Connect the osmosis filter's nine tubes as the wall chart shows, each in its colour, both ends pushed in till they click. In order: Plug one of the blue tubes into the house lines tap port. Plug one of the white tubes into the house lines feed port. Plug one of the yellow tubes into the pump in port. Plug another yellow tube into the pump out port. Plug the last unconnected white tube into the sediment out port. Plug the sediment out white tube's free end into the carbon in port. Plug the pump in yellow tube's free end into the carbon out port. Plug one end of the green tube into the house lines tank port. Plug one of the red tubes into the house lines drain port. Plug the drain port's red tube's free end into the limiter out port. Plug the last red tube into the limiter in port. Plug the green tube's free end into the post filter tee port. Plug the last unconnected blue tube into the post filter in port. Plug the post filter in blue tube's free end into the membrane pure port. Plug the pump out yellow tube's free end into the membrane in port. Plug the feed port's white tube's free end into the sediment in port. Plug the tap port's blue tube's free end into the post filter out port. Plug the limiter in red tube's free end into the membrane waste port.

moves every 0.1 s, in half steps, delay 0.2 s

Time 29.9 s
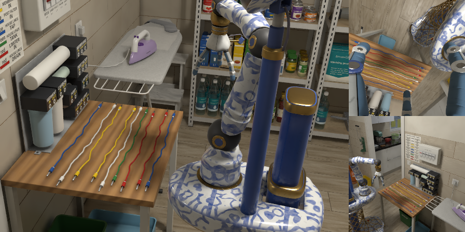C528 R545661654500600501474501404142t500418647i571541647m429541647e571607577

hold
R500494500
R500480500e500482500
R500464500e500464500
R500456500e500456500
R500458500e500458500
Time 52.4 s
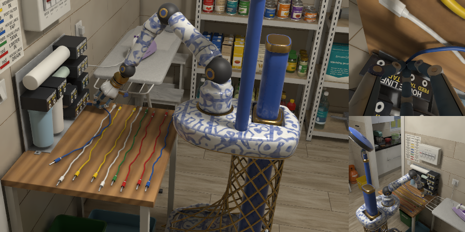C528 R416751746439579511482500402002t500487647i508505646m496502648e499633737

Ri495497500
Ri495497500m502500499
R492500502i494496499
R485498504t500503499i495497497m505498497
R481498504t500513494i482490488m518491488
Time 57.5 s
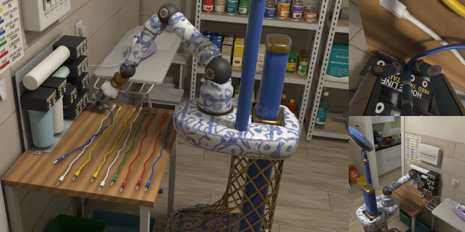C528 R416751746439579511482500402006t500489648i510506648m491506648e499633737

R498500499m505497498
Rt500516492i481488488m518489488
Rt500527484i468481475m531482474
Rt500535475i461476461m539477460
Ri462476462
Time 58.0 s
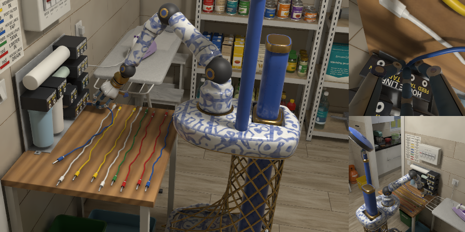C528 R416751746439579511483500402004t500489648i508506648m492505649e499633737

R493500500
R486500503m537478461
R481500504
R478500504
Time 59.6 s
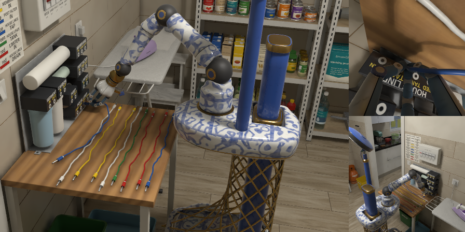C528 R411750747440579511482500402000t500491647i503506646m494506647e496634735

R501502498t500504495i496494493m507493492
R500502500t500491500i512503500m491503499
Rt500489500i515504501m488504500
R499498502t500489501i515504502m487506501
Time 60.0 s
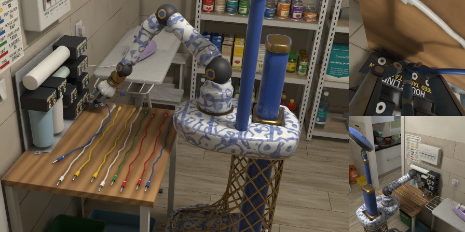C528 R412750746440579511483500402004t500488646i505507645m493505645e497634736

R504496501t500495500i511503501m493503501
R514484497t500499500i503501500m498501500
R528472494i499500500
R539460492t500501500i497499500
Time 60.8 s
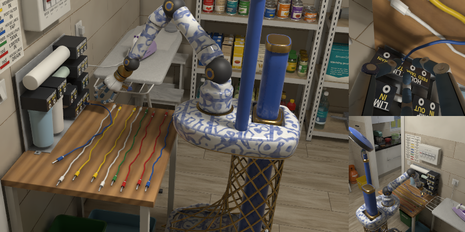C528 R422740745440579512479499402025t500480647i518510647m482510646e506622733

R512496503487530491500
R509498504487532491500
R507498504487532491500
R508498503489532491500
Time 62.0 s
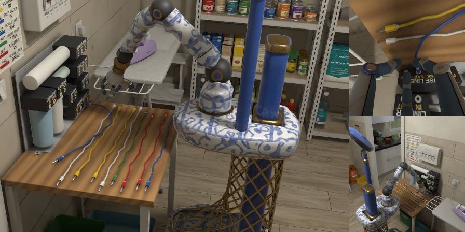C528 R430739747469593520419485443024t500480647i517510647m482510646e491619699

R509500504488532492500
R509500504489532491500
R508500506488532489500
R508502506487532491500
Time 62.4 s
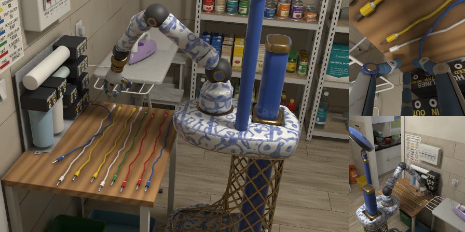C528 R433739748480597517407487467024t500480647i517510647m482510646e486623692

R508502506488532492500
R509500504488532492500
R508500506487532491500
R510500507487530491500
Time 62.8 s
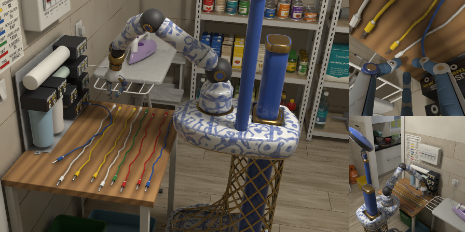C528 R435739749490599511401491492024t500480647i517510647m482510646e483628691

R510502507487530491500
R508508506490528493500
R507514504492522494500
R503516502494512498500
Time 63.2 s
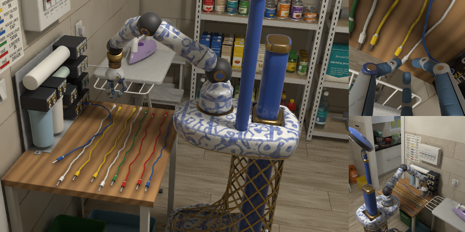C528 R437740750498600503401498516024t500480647i517510647m482510646e480632694

R502516501496506499500
R500510500
Re496506492
hold
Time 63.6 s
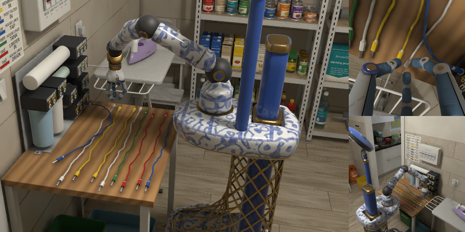C528 R438744750500600500403500523024t500480647i517510647m482510646e479635696

hold
R496510502
R488522504503498499500
R479534506503496499500
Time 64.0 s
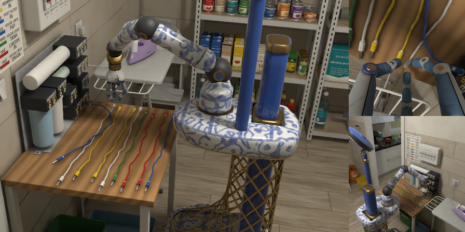C528 R437744750500600500403500522024t500480647i517510647m482510646e478636695

R477540506500496500500
R483538508
R489532505
R496526499
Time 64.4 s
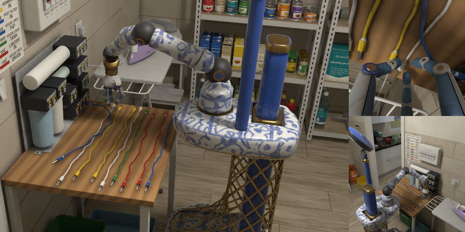C528 R433753752501600500402501520024t500480647i517510647m482510646e475644698

R498522499
R500518500
R500512500t500503500i497499500m502499500
R502512501t500505500i496498500m504498500
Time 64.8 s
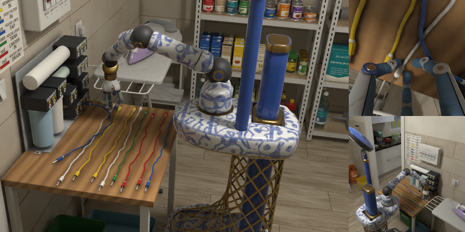C528 R432758752500600500402500520024t500480647i517510647m482510646e473647699

R502512501t500505500i496498500
Rt500501500i499499500m502499500
Rt500507496i490494495m509495495
Rt500515493i481489489m518489489
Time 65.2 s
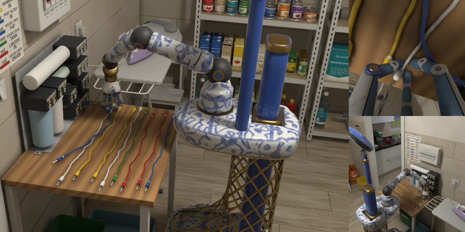C528 R433759752500600500402500520017t500484647i514508646m485509647e473648699

Rt500520489i476486483m524486483
R500502500502498501500i481488486m517489488
Rt500517491i481489486
R500494500500500500500
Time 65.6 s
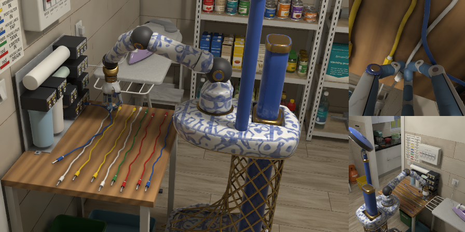C528 R433760752500600500402500520001t500488645i507504644m498505640e473648699

R500482500
R500466500t500512494i487492492m505493496
R500448500t500506497i493496496m499496500
R500448500
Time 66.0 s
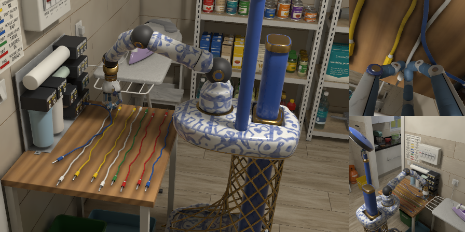C528 R432756752500600501402500520002t500488645i508505644m498505640e474645699

R500458500t500507497e508482488
R500474500
R500488500
Rm501497500
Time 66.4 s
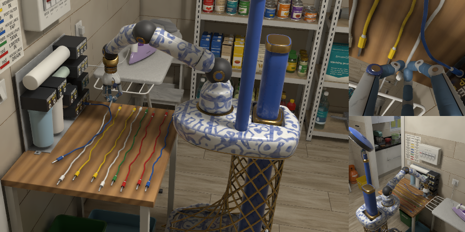C528 R432747752500600501402500520003t500487646i508505644m497505641e476640697

R500500500
hold
Rt500508496
hold
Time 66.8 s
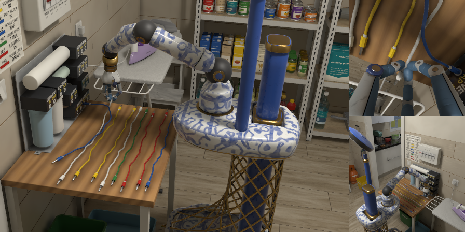C528 R432746752500600501402500520003t500487646i508505645m497505641e476640697

R501498498500498500500
R499496494500494500500
R498494489500488500500
R495492482502482501500
R493488478502476501500
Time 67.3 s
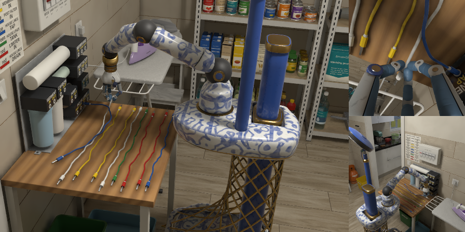C528 R432746751500600501401500517003t500487646i508505645m497505641e476639696

R492486476502470501500
R493488474502468501500
R492488476502468501500t500509496i491494495m502496499
R492490476502466501500t500508496i492495495m501496499
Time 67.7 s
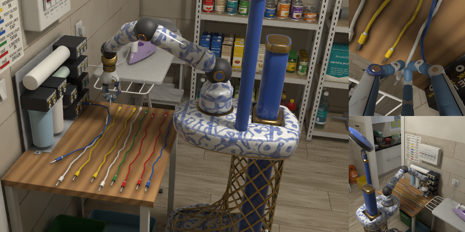C528 R431744746498600502400499497003t500487646i508505645m497505641e478635693

R494492477502464501500
R493492478502466501500i492495495
R493492478502466501500t500511495i489493494m504495498e505490489
R494494479502466501500t500509496i491495495m502496499
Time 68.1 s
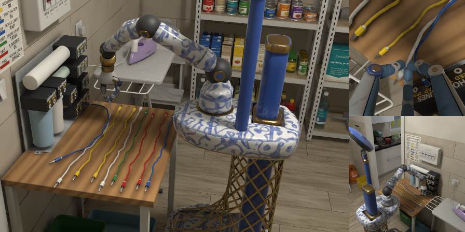C528 R429741741497600503405498470002t500487646i508505645m497505641e480632692

R495496482502466501500i492495495
R494498484502466501500i491495495
R495498482502468501500
R494500479502468501500
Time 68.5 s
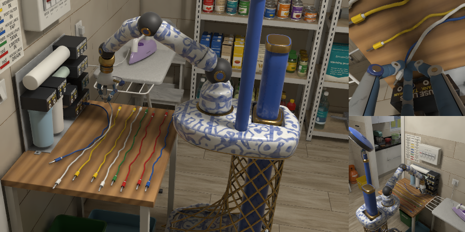C528 R427740736495600503416497446002t500487646i508505645m497505642e482630690

R493502481502466501500
R493504481502468501500
R494506479502468501500
R495508475502468501500
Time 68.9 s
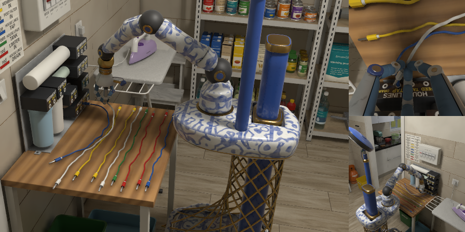C528 R426741732493600503433497426002t500487646i508505645m497505642e483628691

R493512474502468501500
R492516473502468501500
R491520470502468501500e494506491
R488522471502472501500
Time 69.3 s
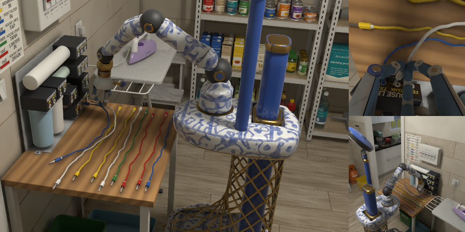C528 R424743727491600502453498412002t500487646i508505645m497505642e483628691

R481524478502478501500
R477522487502482501500
R476518493
R478512497500496500500
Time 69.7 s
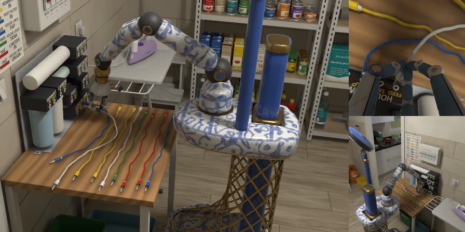C528 R421748721490599502472499404002t500487646i508505645m497505642e480631690

R483508501
R489504502
hold
hold
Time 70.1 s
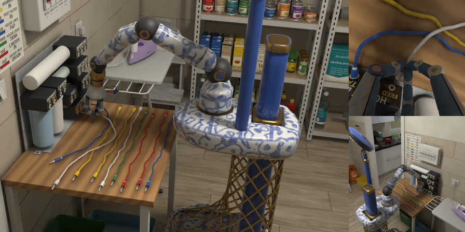C528 R417751721490600502475499403002t500487646i508505645m497505642e478635690

hold
R496500502500498500500t500511494i489493493m505495497
R491500503t500512494
R486500503501496498500m505494497
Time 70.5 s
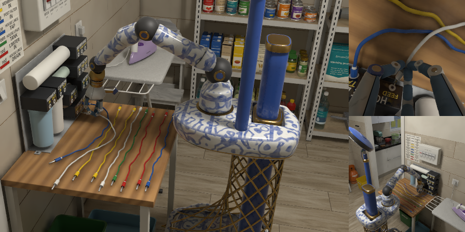C528 R416751721490599502476499403002t500487646i508505645m497505642e478636690

R484500502499496497500
R484500502
R485500504500498500500i488493493
R482500505
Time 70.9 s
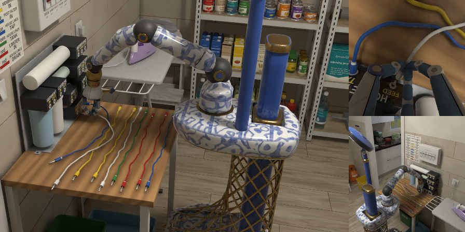C528 R413751721492600501478499403002t500487646i508505645m497504642e476639691

R482500502
R484498502i488493492
R488498504
R491500503t500508496i493496495m501497499
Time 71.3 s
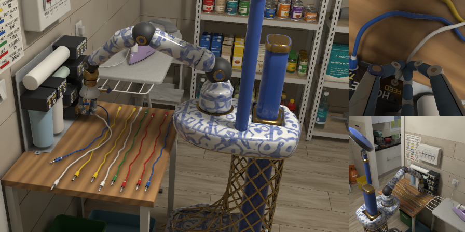C528 R409751722492600501478500402002t500487647i508504645m497504642e475641692

R494500501t500501498i501501499m493501503
Rt500496500i507504501m488504505
Rt500496500i508504502m487505505
Rt500496500m488505504
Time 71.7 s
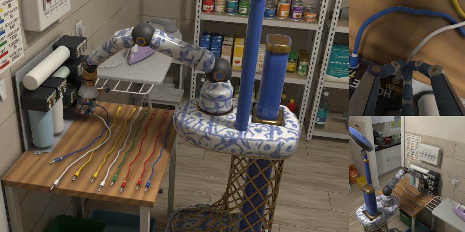C528 R408751722491600501478499402006t500485646i509506645m494505643e475642692

Rt500498500m488503504
Ri501500500m492502502
R500500500501500503500
R504502501503500517500m497500501
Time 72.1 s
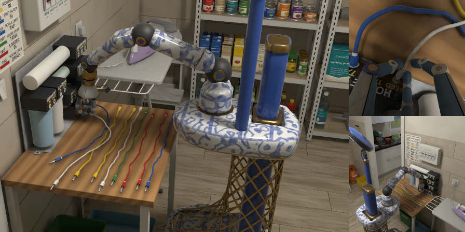C528 R408751722491600501478499402022t500482646i515509647m482510647e475642692

R510502499504498529500m500499500
R516500498507496536500m502498499
R516502498507496536500m504497499
R513502499507496536500m504498499
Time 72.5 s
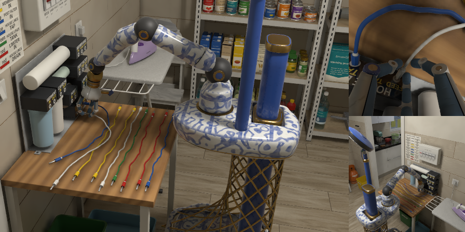C528 R409751722472596505480499402023t500482646i515508647m480511648e479633694

R514504500507496536500t500502500i497499500m504498499
R514504500508496534500t500502499i496498499m505498498
R510500499508496534500t500510496i487493493m514492493
R504498498503496524500t500518491i477487485m524487485
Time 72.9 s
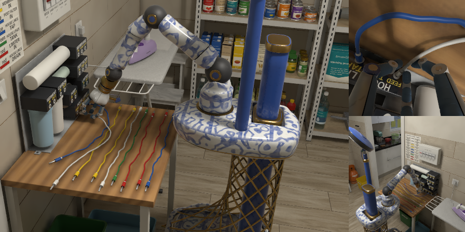C528 R412752722448585510482500402017t500483646i513508646m485508647e488629715

Rt500499501i502501501m499501501
R498500499t500502499i497498499m502499499
Rt500511494i487492492m512492492
Rt500520488i475485481m523486482
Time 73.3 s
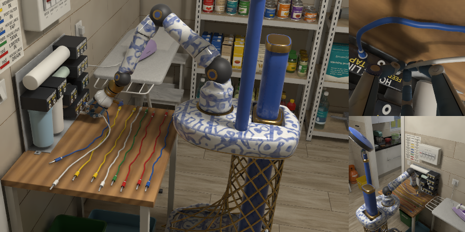C528 R412751722439579511483500401007t500487645i509506645m492505644e491631724

Rt500521487i475486480m524486481
R493498500
R486498503
R481498504
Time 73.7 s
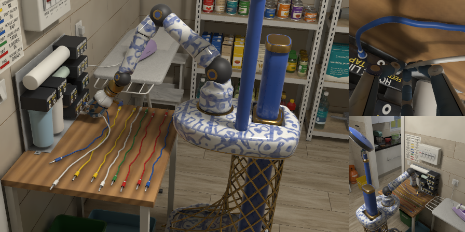C528 R411751722439579510484500401003t500488644i507504643m493504643e491631724

R476498503
R472498506i477486482
R471498507
R472500506t500520488
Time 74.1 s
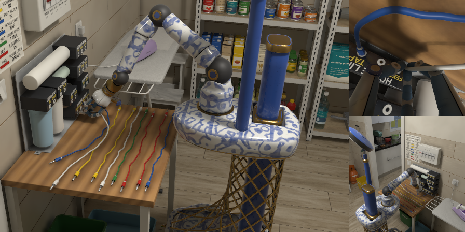C528 R408750723439579510484500401002t500489644i506505642m494505643e489632723

R476500503
R478500504e496510502
Re498510506
R485504504
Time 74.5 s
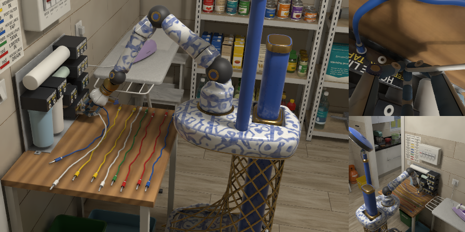C528 R406750723439579510484500401001t500489644i506505642m495505643e489632722

hold
hold
R491504503
R493504503t500519489i478486483m520486482
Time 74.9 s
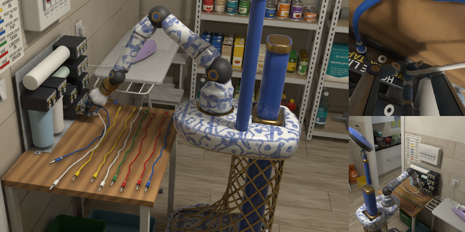C528 R406750723439579510484500401001t500489644i506505642m495505643e489632722

R499506502t500513493i485490490m514490489
R502504501t500501499i499498499m500498498
R499504502t500492502i510504504m489504503
R496502502t500491503i512506505m487505504
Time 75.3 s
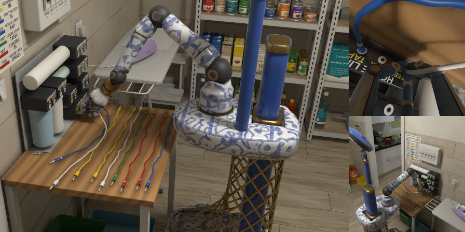C528 R407750723439579510483500401002t500488644i506505642m495505643e490632723

R496498502t500491503i512507505m486505504
R504494501t500496502i508505503m494503502
R518484498t500499500i502501500
R529470496t500501500i499499499m501500500
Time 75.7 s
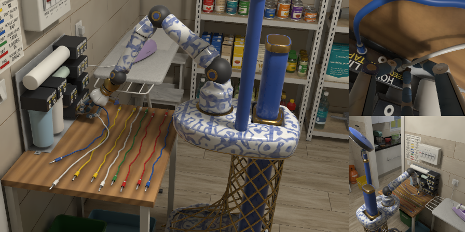C528 R407750723439579510484500401026t500479647i519511647m482510647e490632723

R540460493500502500500
R548456493498504499500
R542464499495510497500
R532478507492518494500i499500500
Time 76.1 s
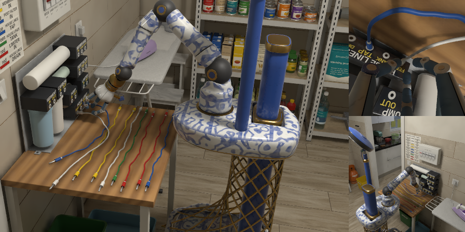C528 R416741722439579511482500402025t500480647i518510647m483510647e497623722

R526490512488524492500
R521498516489528491500
R518500517489532491500
R518500517488532489500
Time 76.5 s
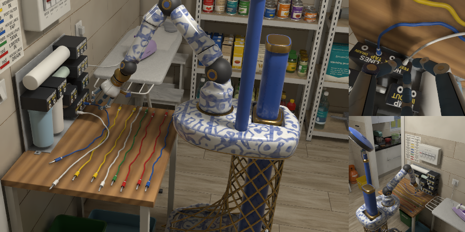C528 R422739724445582515465494406024t500480647i517510647m483510647e499617717

R517500518488530489500
R517500518487532491500
R518500517487532491500
R518498517489532491500
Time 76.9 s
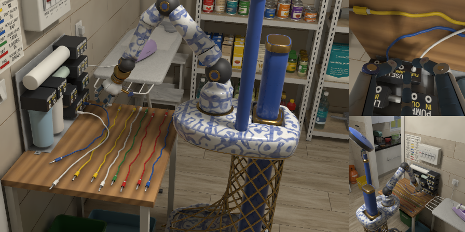C528 R426739728456588518443488418024t500480647i517510647m483510647e497615705

R518498517489530491500e469516398
R517498518488530492500e472522419
R517500518489532491500e475526440
R518502519489532491500e478526457
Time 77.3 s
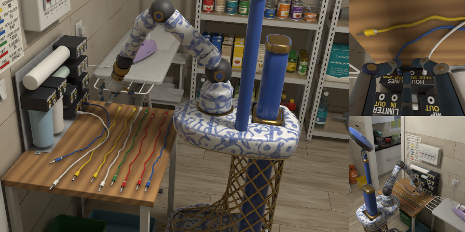C528 R430739732466592518425485435024t500480647i517510647m483510647e491617686

R518500519489530491500
R517500518488530489500
R518500517488530489500
R518502519489530491500
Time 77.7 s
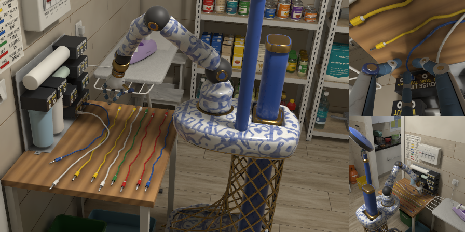C528 R434739736477596517411486456024t500480647i517510647m483510647e487623679

R518502519488530492500
R518500519487532491500
R517500518487530491500
R517502518488530492500
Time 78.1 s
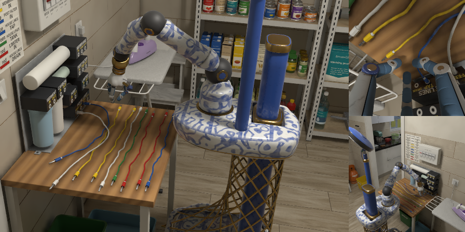C528 R439739740487599512403490480024t500480647i517510647m483510647e484627679

R518500519489530491500
R517500518488530489500e486522514
R515508517488526492500e483526518
R513516513492520494500
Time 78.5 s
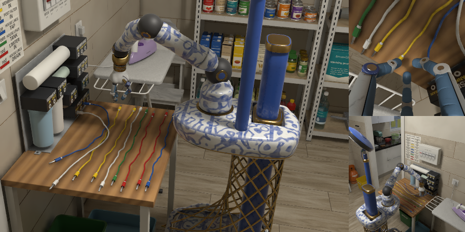C528 R443740744496600505400496504024t500480647i517510647m483510647e481631683

R507518507495512497500
R503516502
R502508501500502500500
hold
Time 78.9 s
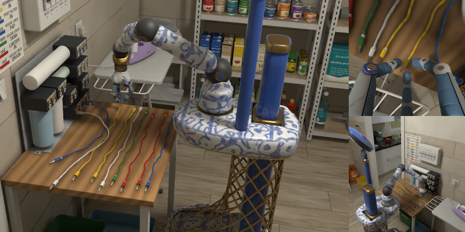C528 R445743746500600500401499514024t500480647i517510647m483510647e478635685

hold
R494510501500498500500
R489522502
R482532505498496499500
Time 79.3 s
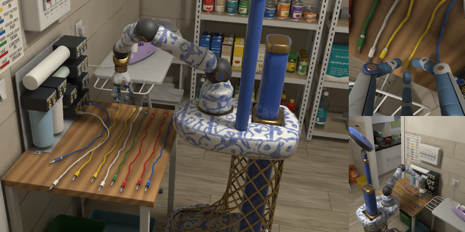C528 R445745746500600500401500514024t500480647i517510647m483510647e478636686

R479540506498494499500
R482538502
R489532502
R494526501501498503500
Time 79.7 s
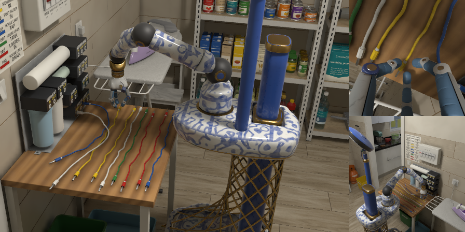C528 R441753747501600499401501512024t500480647i517510647m483510647e475642689

R499522502
R503518499500500500500
R501514498t500503500i498498500m503498500e495514497
R500510500t500505500i496497500m504497500
